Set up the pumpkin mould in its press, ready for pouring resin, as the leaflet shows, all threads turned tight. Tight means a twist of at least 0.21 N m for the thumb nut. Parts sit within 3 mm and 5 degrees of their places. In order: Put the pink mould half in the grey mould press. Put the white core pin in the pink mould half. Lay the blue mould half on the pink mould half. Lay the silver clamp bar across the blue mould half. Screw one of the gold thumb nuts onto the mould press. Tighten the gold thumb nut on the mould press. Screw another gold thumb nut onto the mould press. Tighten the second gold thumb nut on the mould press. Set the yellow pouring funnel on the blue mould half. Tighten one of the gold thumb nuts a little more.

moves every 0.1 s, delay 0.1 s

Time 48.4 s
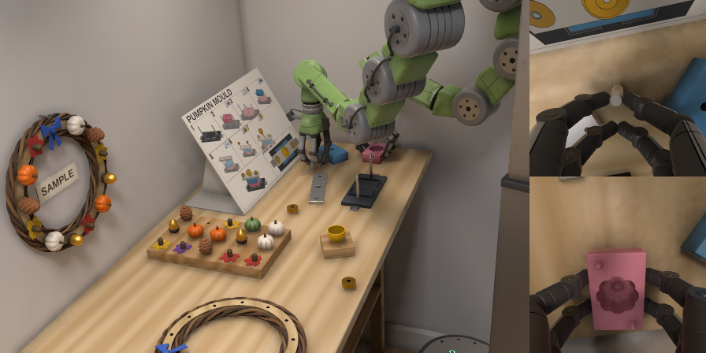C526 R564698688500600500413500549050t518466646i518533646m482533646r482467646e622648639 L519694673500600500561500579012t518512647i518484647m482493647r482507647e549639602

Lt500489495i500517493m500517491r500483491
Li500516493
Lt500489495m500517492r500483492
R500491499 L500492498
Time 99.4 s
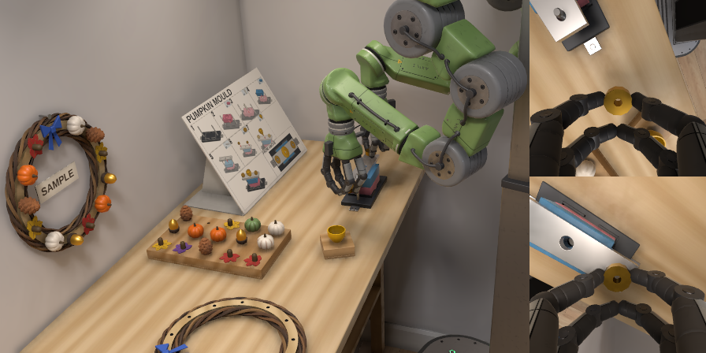C526 R559680649500600500496500600023t518481646i518520646m482507642r482495641e632630629 L532678593500600500561500421024t518520646i518480646m482493642r482506642e583637539

R500500491500558500500
R498500491500561500500
R496500491499563500500
R494500493500563500500
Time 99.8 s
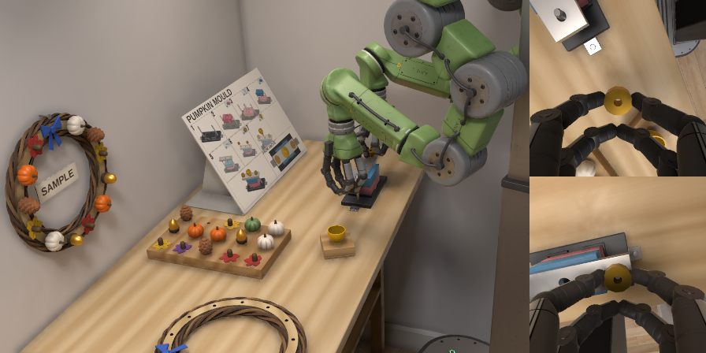C526 R558680646500600500573500568023t518481646i518520646m482506642r482495642e631635629 L532678593500600499561500421024t518520646i518480646m482493642r482506642e583637539

R493500494500562500500
R492500496500563500500
R491499497500563500500
R491499500500562500500e490504502
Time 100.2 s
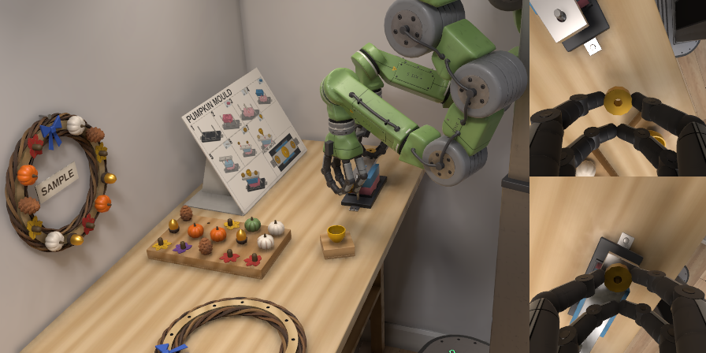C526 R554680645500600500599500486023t518481646i518520647m482506642r482495642e626639630 L532678593500600499561500421024t518520646i518480646m482493642r482506642e583637539

R491500502500562500500e491501502
R492500504500562501500e492500502
R493499505500563501500e493499502
R495499507500563500500e495499502
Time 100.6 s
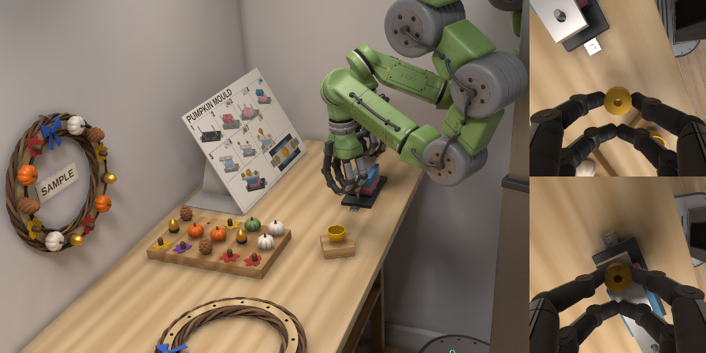C526 R552680647500600500551500414023t518481646i518520647m482506642r482495642e623639631 L532677593500600499561500421024t518520646i518480646m482493642r482506642e583637539

R497500508500563500500e495500502
R499500509500562500500e498501502
R501499509500562501500e499500501
R503499508500563501500e501501501
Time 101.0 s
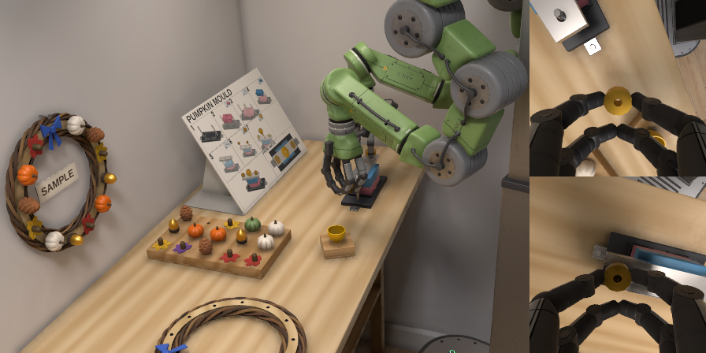C526 R551680651500600500465500406023t518481647i518520647m482506642r482495642e622639632 L532678593500600500561500421024t518520646i518480646m482493642r482506642e583637539

R504500508500563501500e503501501
R506500507500563500500e504500500
R508500505500562500500e506499499
R508500503500563500500t501517493i499476490e507500499
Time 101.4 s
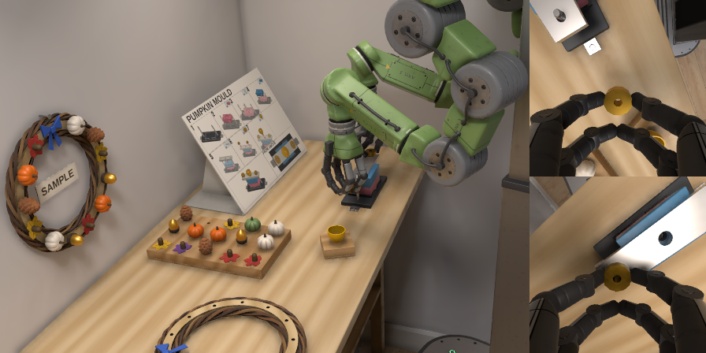C526 R554680653500600500402500479023t518481647i518519646m482506642r482495642e624640632 L532678593500600500561500421024t518520646i518480646m482493642r482506642e583637539

R509500501500563500500e508501498
R510500499500563500500i499477490e508501498
R509500497500561500500t500513495i499482493m500493497r500506497e509501498
R507500496500555500500t500504499i500493498m500498499r500502499e507502498
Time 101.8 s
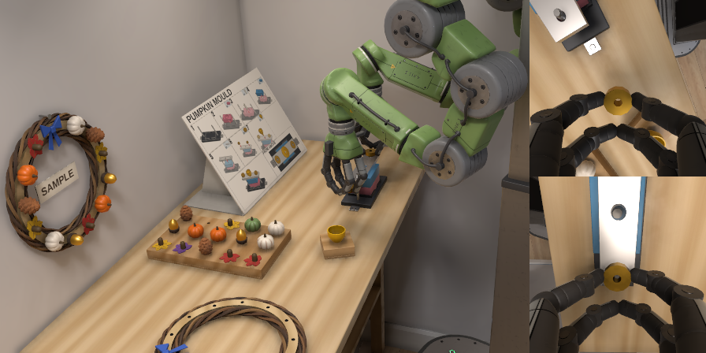C526 R557680653500600500416500554023t519481647i518519646m482506642r482495642e627640631 L532678593500600500561500421024t518520646i518480646m482493642r482506642e583637539

R506500495501546500500t500499500i500501500m500501500r500499500e504506499 Le500499500
R504500497501527500500t500499500m500501500r500499500
R502500499500510500500t500498500i500501500m500502500r500498500
Rt500498500i500502500m500502500r500498500
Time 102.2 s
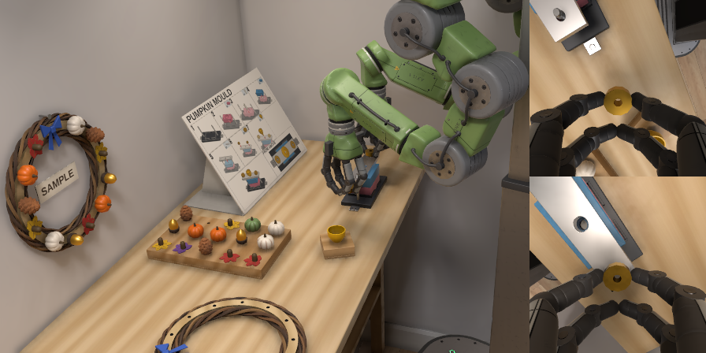C526 R559680651500600501446500584027t518478647i518521647m482508642r482493642e629642630 L532678593500600500561500421024t518520646i518480646m482493642r482506642e583637539

R500500500500498500500t500494500i500505500m500508501r500492501
R498499501500483500500i500505500m500513503r500486503
R497499503500466500500t500497500m500513504r500486504
R495499504500451500500m500510503r500489503
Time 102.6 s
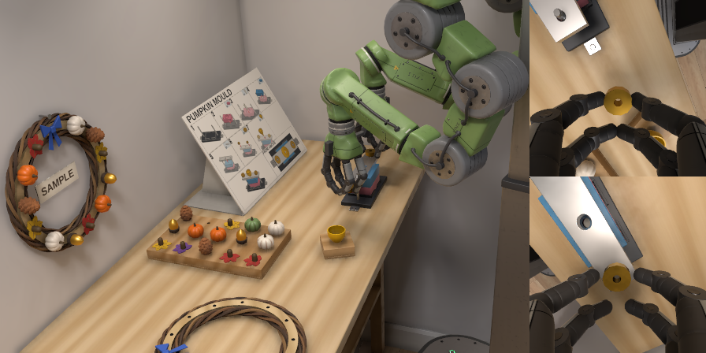C526 R558680652500600500428500570037t518473647i518526647m482520645r482481645e628641630 L532678593500600500561500421024t518520646i518480646m482493642r482506642e583637539

R493499504500443500500r500493502
R491499502500439500500m500504501
R491499501500438500500
R492499498500438500500e496488501
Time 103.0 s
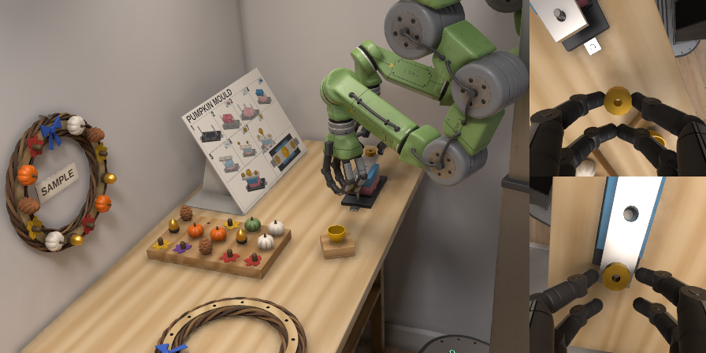C526 R555680653500600500400500492038t518473647i518527647m482526647r482474646e625637631 L532678593500600500561500421024t518520646i518480646m482493642r482506642e583637539

R492500496500438500500m500501500e497486500 Le500499500
R493500494500438501500
R494500493500439501500
R496499492500439500500
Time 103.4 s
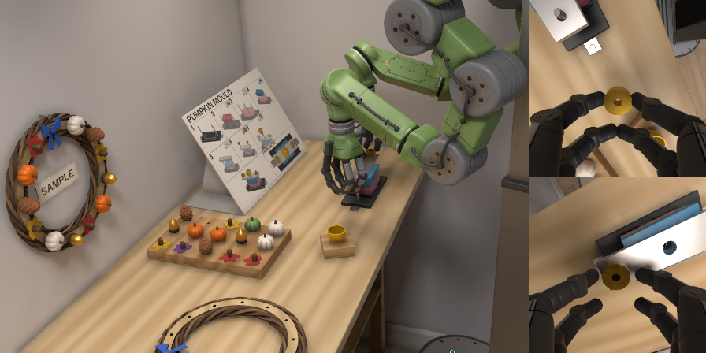C526 R551680652500600500443500418038t518473647i518527647m482527647r482474646e624632631 L532678593500600500561500421024t518520646i518480646m482493642r482506642e583636539

R498499491500438500500
R501499490500438500500
R503499491500438500500
R505500491500439500500e505499498
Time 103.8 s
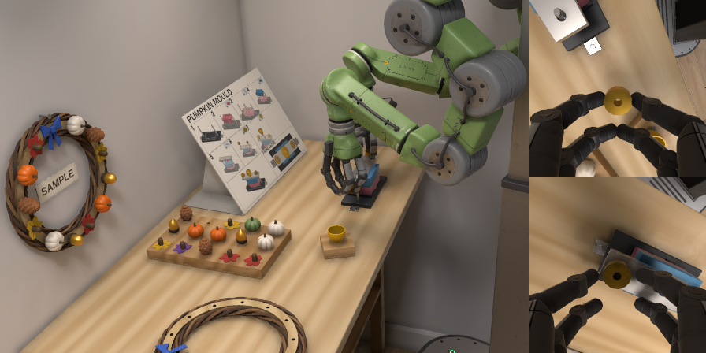C526 R551680648500600500527500404038t518473647i518527647m482527647r482474646e625628631 L532678593500600500561500421024t518520646i518480646m482493642r482506642e583636539

R506500492500438500500e506503498
R507500494500438500500e507503498
R508499496500438500500e508501499
R510500497500439500500e509500499
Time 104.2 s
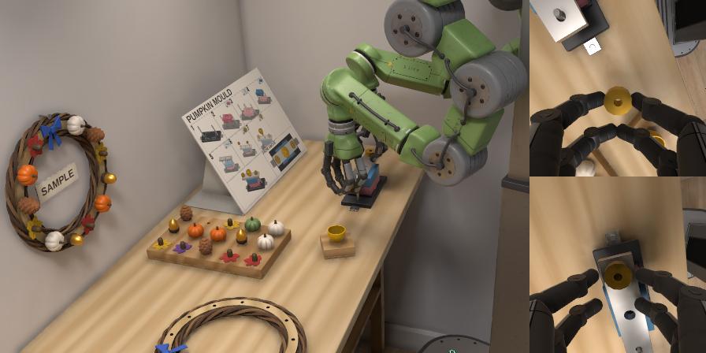C526 R553680645500600500592500460038t518473647i518527647m482527647r482474646e628629630 L532678593500600500561500421024t518520646i518480646m482493642r482506642e583637539

R510500498500439500500e509501499
R510499501500438500500e508501499
R509500503500438500500e507501499
R508500505500438500500e506500499
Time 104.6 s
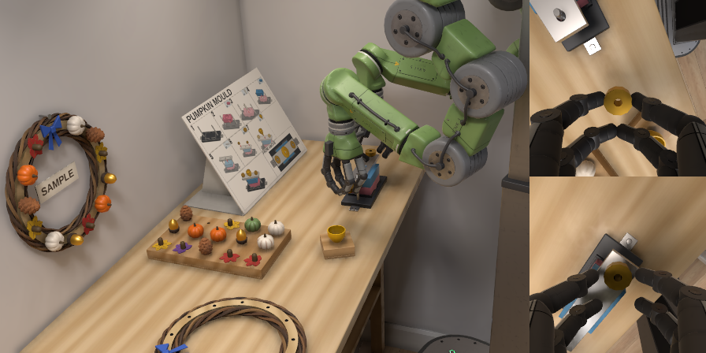C526 R557680645500600500589500546038t518473647i518527647m482527647r482474646e631629629 L532678593500600500561500421024t518520646i518480646m482493642r482506642e583637539

R507500506500438500500e505500499
R506500508500439499500e502500500
R504499509500440500500t500504500i500497500m500496500r500503500e501499500
R501499508500445500500t500509500i500491500m500491500r500508500e500498500
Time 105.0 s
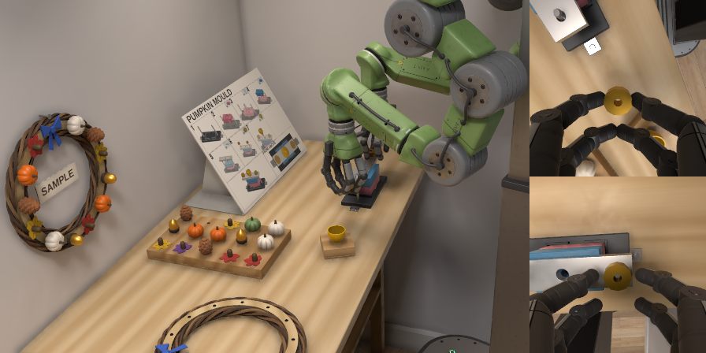C526 R559680648500600500522500598036t518474647i518526647m482526647r482475647e633629629 L532678593500600500561500421024t518520646i518480646m482493642r482506642e583637539

R500500506500455500500t500513500i500487500m500488500r500512500e498500500
R500500504500473500500t500505498i500493498m500493498r500506498
Rt500509496i500486494m500488495r500511495
Rt500515493i500478490m500483491r500517492
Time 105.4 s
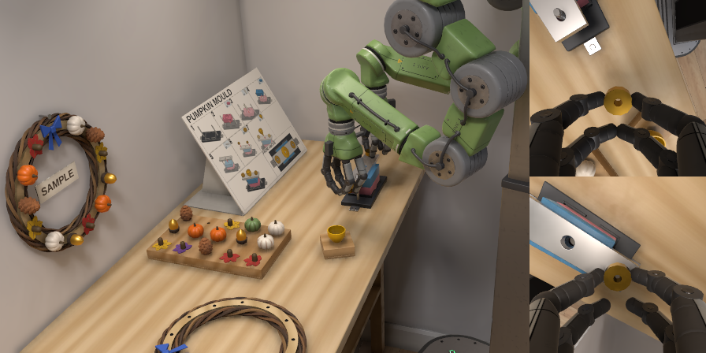C526 R559680650500600500479500598025t519480647i518520647m482514645r482486644e632629629 L532678593500600500561500421024t518520646i518480646m482493642r482506642e583637539

Rt500516493i500478490m500484492r500516493
R502499500500503500500t500518493i500476490m500489495r500512495
R502499497500517500500i500477491m500491497r500509497
R502499495501534500500
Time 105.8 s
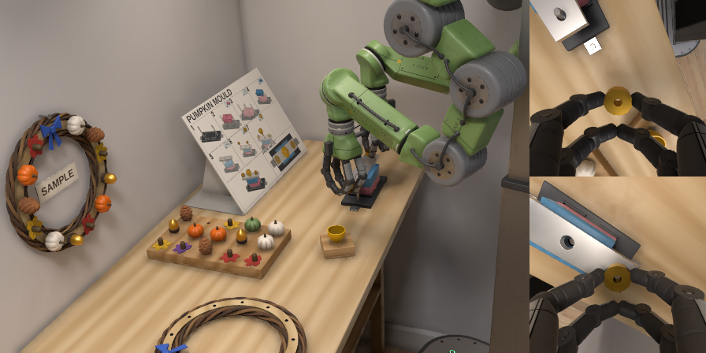C526 R559680650500600500488500599022t519481646i518519646m482506641r482494641e632629629 L532678593500600500561500421024t518520646i518480646m482493642r482506642e583637539

R501499493500550500500
R500500491500558500500
R497499491500562500500
R496499492500563500500
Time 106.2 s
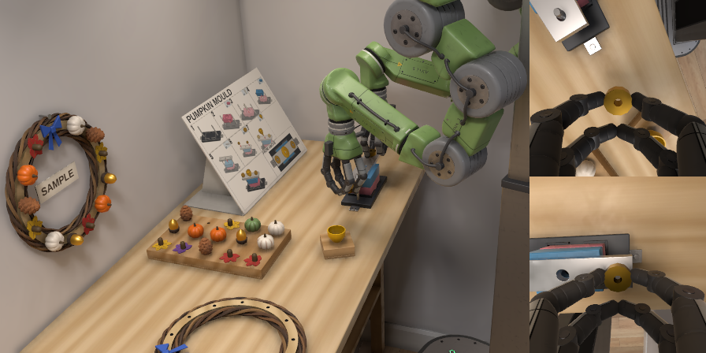C526 R558680647500600500560500580022t519481646i518520646m482506642r482494642e631634629 L532678593500600499561500421024t518520646i518480646m482493642r482506642e583637539

R494499493500563500500
R493499494500562500500
R492499496500562500500
R491499498500562500500t499516494i501476490
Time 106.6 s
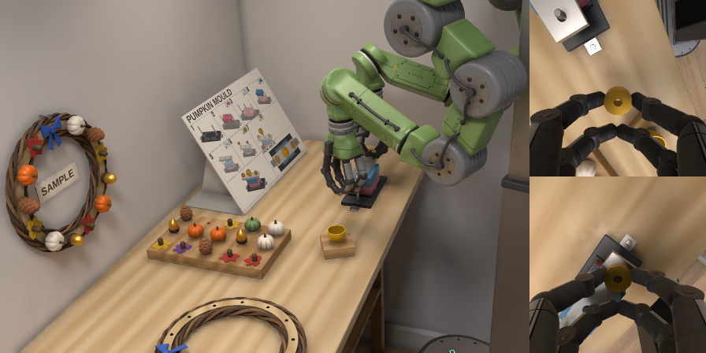C526 R555680645501600500600499503022t519481646i518520646m482506642r482494642e627638630 L532678593500600499561500421024t518520646i518480646m482493642r482506642e583637539

R491499500500562500500e490506502
R492499502500562501500e492501501
R492499503500562501500e493499502
R493499505500562500500e493500502
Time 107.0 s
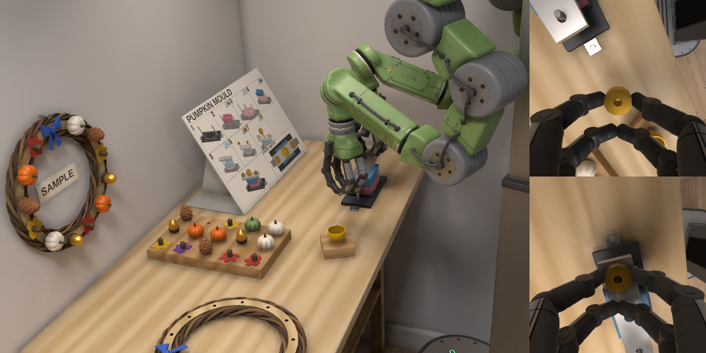C526 R552680647500600500566500425023t518481646i518520646m482506642r482494642e624639631 L532677593500600499561500421024t518520646i518480646m482493642r482506642e583637539

R495499506500562500500e493501502
R496499507500562500500e496501502
R498499508500562501500e498500502
R500499508500562501500e499499501
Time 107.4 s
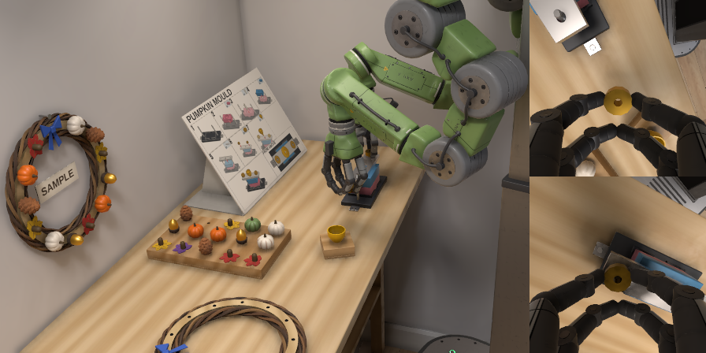C526 R551680650500600500473500404023t518481646i518520646m482506642r482494642e622640632 L532677593500600500561500421024t518520646i518480646m482493642r482506642e583637539

R502499508500562500500e501500501
R503499508500562500500e502500501
R505499507500562500500e504500500
R506499506501562501500e506500499
